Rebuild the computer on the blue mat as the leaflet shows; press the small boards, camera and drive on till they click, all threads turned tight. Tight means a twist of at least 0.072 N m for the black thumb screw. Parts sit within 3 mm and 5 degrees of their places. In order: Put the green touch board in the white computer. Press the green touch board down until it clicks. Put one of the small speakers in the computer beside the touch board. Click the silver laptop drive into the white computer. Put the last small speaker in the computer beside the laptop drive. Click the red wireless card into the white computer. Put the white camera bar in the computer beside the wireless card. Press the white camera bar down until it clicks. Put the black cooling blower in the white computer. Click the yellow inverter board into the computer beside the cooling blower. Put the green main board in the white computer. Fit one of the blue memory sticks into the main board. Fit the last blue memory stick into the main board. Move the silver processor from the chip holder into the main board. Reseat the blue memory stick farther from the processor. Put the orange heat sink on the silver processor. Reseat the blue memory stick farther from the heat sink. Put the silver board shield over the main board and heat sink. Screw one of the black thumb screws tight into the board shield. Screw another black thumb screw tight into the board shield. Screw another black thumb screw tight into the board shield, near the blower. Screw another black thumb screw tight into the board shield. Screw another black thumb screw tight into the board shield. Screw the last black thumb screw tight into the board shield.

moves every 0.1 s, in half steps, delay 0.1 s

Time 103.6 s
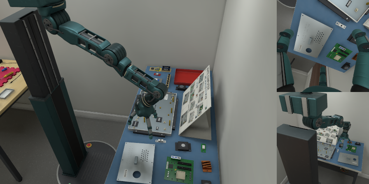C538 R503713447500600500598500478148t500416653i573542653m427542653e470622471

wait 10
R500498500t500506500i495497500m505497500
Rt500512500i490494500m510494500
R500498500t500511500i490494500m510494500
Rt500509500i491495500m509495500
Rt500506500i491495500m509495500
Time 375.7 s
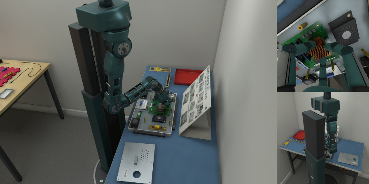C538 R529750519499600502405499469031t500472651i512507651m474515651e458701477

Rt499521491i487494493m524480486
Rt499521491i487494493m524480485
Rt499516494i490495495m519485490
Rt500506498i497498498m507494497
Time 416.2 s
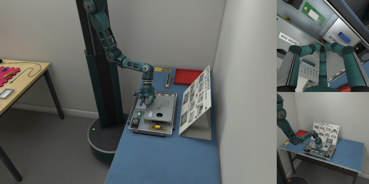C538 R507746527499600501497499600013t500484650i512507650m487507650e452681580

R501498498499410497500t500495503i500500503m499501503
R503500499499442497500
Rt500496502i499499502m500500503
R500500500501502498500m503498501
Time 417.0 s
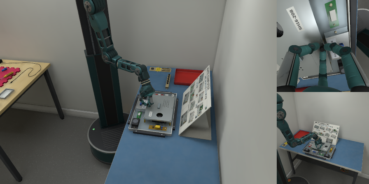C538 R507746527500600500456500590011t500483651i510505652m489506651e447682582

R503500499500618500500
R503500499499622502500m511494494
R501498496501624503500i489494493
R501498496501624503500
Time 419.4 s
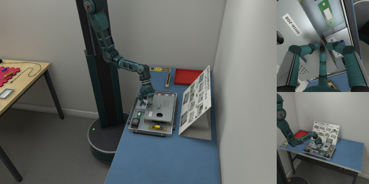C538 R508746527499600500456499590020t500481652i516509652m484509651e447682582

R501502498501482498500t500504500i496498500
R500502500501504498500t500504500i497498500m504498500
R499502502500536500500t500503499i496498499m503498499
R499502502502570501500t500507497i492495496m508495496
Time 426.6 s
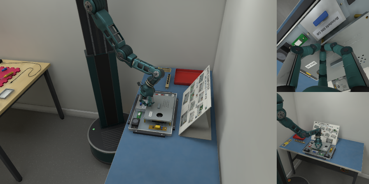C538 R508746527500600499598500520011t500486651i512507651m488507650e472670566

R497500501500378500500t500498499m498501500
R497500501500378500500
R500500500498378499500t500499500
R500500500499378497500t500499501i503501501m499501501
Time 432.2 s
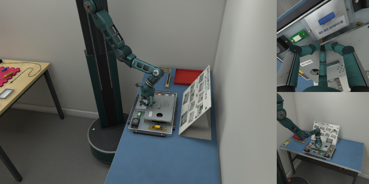C538 R508746527500600501590499544014t500484650i513507651m488507649e470672569

R497500501498378499500t500497501i504502501m497502502
R497500501498378499500t500497501
R500500500501378498500t500498501m497502502
R500500500501384498500i502501501m497502502
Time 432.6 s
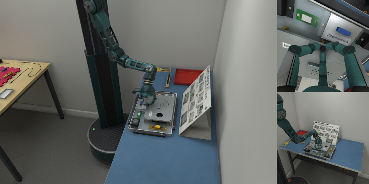C538 R508746527499600501524500597019t500482651i516509652m486508651e457680578

R500500500499390497500t500499501
R500500500499404497500t500502501i498499501m501499501
R501500498499434497500t500504500i496498500m504498500
R501502498501466498500t500505500i495497500
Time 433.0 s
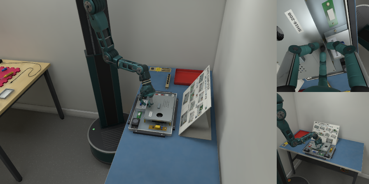C538 R508746527499600500450499587022t500481652i517510653m484509652e447682582

R498502499500494500500t500505500i495497500m505497500
R500502500500518500500t500503499i495497498m505497498
R499502502500554500500t500508496i489494494m511494494
R499502502500584500500t500510494i486492491m514492491
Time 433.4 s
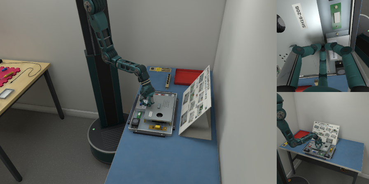C538 R508746527500600500442500581011t500486652i512507653m488507652e446683582

R500500500500604500500t500511494i486492491m514492491
R500500500500616500500
R500500500500622500500
R500500500500624500500
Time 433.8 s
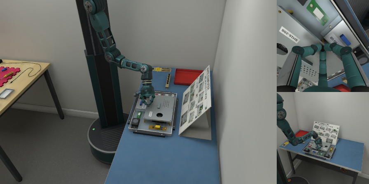C538 R508746527501600500506500600008t500488651i510506651m490506651e453681579

R500500500502622501500
R500500500502622501500t500509496i488493493m512493493
R501500498502622501500t500504498i495497497m506497497
R500500500501618503500t500499500i501500500m499500500
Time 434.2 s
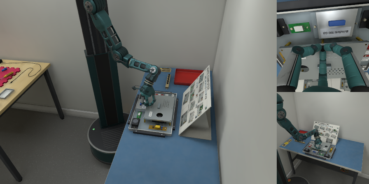C538 R508746527501600500580499560007t500488651i510506651m490506651e467674571

R500498500501554503500
R500500500502462501500t500499500i501501500m498501500
R500500500501398498500t500498500i502501500m498501500
R497500501500378500500t500497500i503502500m497502500
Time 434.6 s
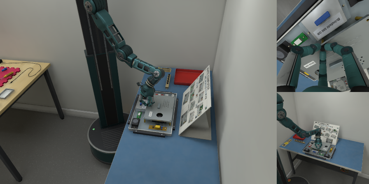C538 R508746527500600500596500528011t500486652i512507651m488507651e472670567

R497500501498376499500t500497499i503502500m497502500
R501500498498376499500t500499499i502501500
R505500498499376497500
R510500495500376496500
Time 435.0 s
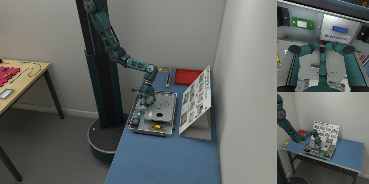C538 R506746527499600501542499591019t500481651i515508651m484509651e459678576

R518500492498380493500m502499500
R526500493498388493500t500503499
R510502497498406499500t500501501i498499501m501499501
R502498501499440497500t500501502m502499501
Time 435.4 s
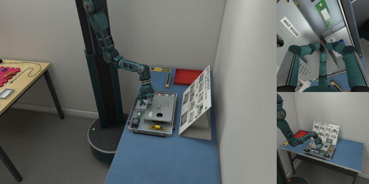C538 R508746527499600501461499592018t500483651i515509651m485509651e448682581

R496498500499472497500t500501502i497498501
R496500500499498497500t500503501i501501500m503498501
R500502500501526498500t500501500i498499499m501499500
R502502501502562501500t500506497i491495496m508495496
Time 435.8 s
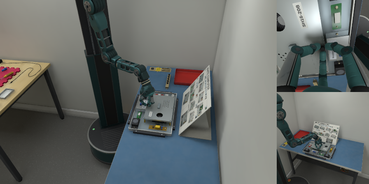C538 R508746527500600500438500579014t500485653i513507653m487508652e446683582

R502502501502588501500t500511495i484491492m513492492
R500502500500608500500t500512494i484491491m515491491
R500500500500618500500m513492492
R500500500499622502500
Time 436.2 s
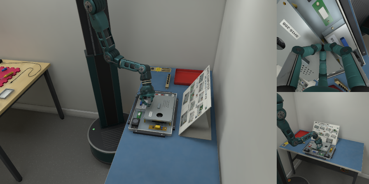C538 R508746527501600501489499599008t500487651i510506651m490506651e451681580

R501500498501622503500
R501500498501622503500
R501500498502622501500t500508496i489493494m511494494
R501500498500622500500t500503499i496497498m504498498
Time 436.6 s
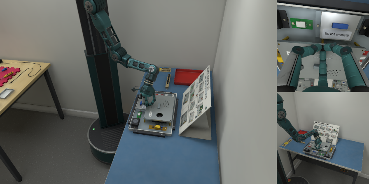C538 R508746527501600500568499573007t500488651i510506651m490506651e464676573

R500500500502612501500t500499500i501500500m499500500
R500500500501536503500t500499500m499501500
R500500500502446501500t500498500i501501500m499501500
R500500500500392500500t500498500i502501500m498501500
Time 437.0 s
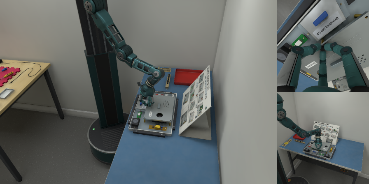C538 R508746527500600500599500517011t500486652i511507652m488507652e473669565

R497500501500378500500t500496500i503502500m497502500
R498500499498376499500i503502500
R501500498499376497500t500498500i503502500m498501500
R505500498499376497500t500501499i502501500m499501500
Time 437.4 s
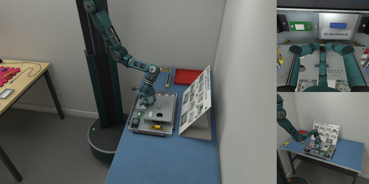C538 R507746527499600501557500582018t500481652i514508652m486508651e462677574

R512500496500376496500
R519500495498382495500t500503499
R530500494498388493500t500503499
R516504498499412497500t500503501i497499501m497502501
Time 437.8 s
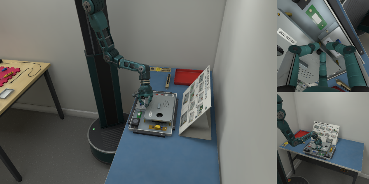C538 R506745527499600501477499597020t500482651i516509652m484509651e449682581

R505500498499444497500m497502501
R495500502499474497500t500502501
R493500502t500499500i499499499m500500501
Rt500505498i493496496m508495497
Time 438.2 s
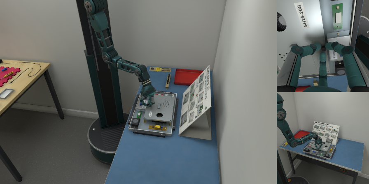C538 R508746527499600499437500577018t500485652i514508653m482510652e446683582

Rt500510495i487493492m514492493
Rt500512494i485491491m516491491
Rt500508496i490494494m509495495
Rt500509496i487493493m510494495
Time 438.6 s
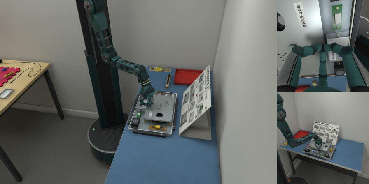C538 R508746526500600500436500577008t500488651i510506650m488507649e445683582

R501500503503508499500
R501500503502520501500i488493493
R501500503500552500500t500510495
R501500503500582500500
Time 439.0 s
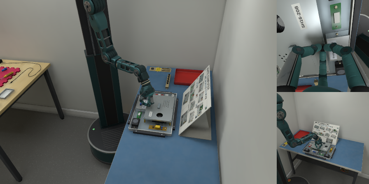C538 R508746527500600500441500581008t500488651i509505650m489507650e446683582

R501500503500604500500
R504500501500614500500
R504500501499620502500
R504500501499624502500
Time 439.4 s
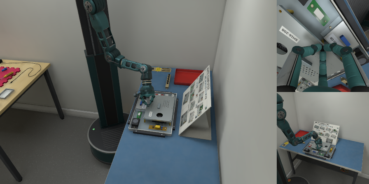C538 R508746527501600501503499600008t500488651i509505650m489507650e453681579

R503500499500624500500
R503500499502624501500t500509495i489493493m509495495
R503500499502624501500t500504498i495496497m504497498
R503500499501622503500t500499500i500500501m500500501
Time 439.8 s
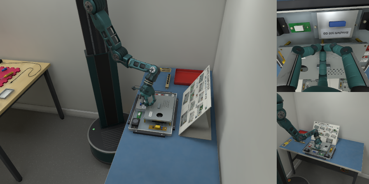C538 R508746527501600500578499562008t500488651i509505650m489507650e466675572

R501498498501564503500t500499500i501501500m499501500
R501500498501472503500t500499500i501501500m498501500
R500502500500404500500t500498499i501501499m498501499
R499500502500380500500t500498500i502501500m498501500
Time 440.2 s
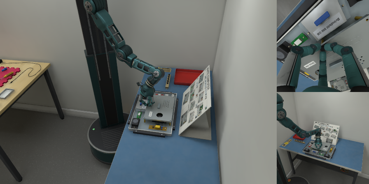C538 R508746527500600500596500527012t500486651i512507651m488507650e472670566

R497498501498378499500t500498500i502501500m499500500
R500498500498378499500m501500500
R505500498499378497500t500501499
R510500495500376496500
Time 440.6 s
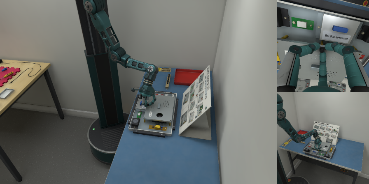C538 R506746528499600501544500590018t500482652i513508651m484509651e459678576

R518500492500380496500t500502499m504497499
R526500493500388494500t500503499i499500500m505497499
R520502497499404497500t500501502i500500502m497502502
R506502500499436497500t500502502i499499502m495503502
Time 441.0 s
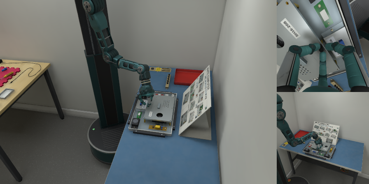C538 R507746527499600501463499593015t500484651i514508651m486508650e448682581

R497498501501470498500t500502501i502501501
R493500502501498498500t500499500i498499499m501500500
R497502501501522498500t500505497i491495495m510494496
R502502501502556501500t500510495i485492492m516491493
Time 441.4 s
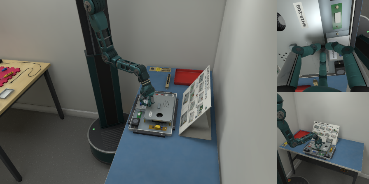C538 R508746527500600500439500579018t500486652i514508652m482510652e446683582

R504502501502586501500t500512494i485491491m516491491
R502500501500606500500m512493494
R502500501500618500500m511494494
R502500501500622500500i488493493
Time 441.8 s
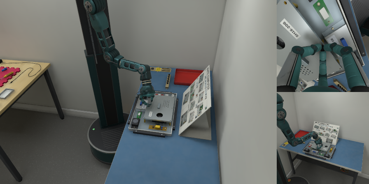C538 R508746527500600501487499599008t500488651i510506650m489506650e450682580

R502500501499624502500
R503500499501624503500
R503500499501624503500t500509496i490494494m509495495
R503500499502624501500t500504498i496497498m504498498
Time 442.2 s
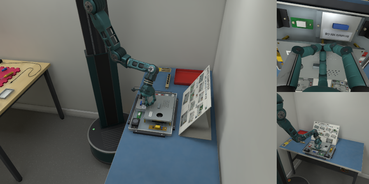C538 R508746527501600500566499575008t500488651i510506650m489506650e464676574

R501500498502616501500t500499500i501500500m499500500
R501498498502546501500m499501500
R500500500501456503500t500498500i501501500m498501500
R499500502502396501500t500498500i501501500m498501500
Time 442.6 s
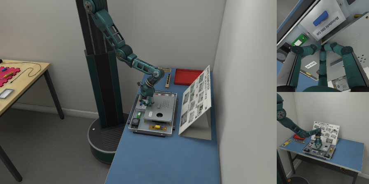C538 R508746527501600500599499517011t500486651i512507651m488507650e473669565

R499498502500378500500
R497500501498376499500t500499499i501501499
R500500500498378499500
R506500496499378497500
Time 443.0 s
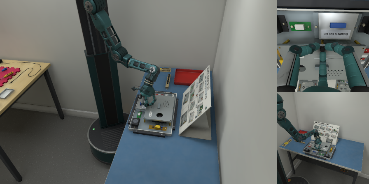C538 R507746527500600501558499582016t500482652i513507651m486508651e462677575

R513500494500378496500
R520498493500384496500t500502499m504498499
R527498496498390493500t500502499m505497499
R511506500498410499500t500501502i500500503m496502502
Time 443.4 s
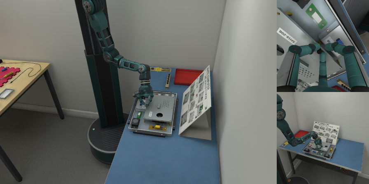C538 R506745527500600501478499598017t500483651i513508650m485509651e450682581

R502502501499442497500
Rt500501502i504502502
R495500502503500499500t500501501i500500499m499501501
R500502500503528499500t500504498i493496497m507496498
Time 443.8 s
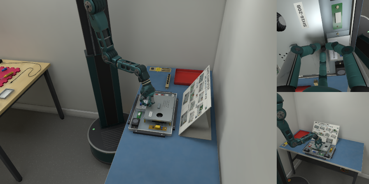C538 R508746527500600499438501578019t500484653i514508653m482510652e446683582

R504502500502564501500t500509495i486492493m514492494
R502502501500592500500t500512493i483490491m517490491
R501500503500610500500i487492492m512493493
R502500501500618500500i486492492m510494494
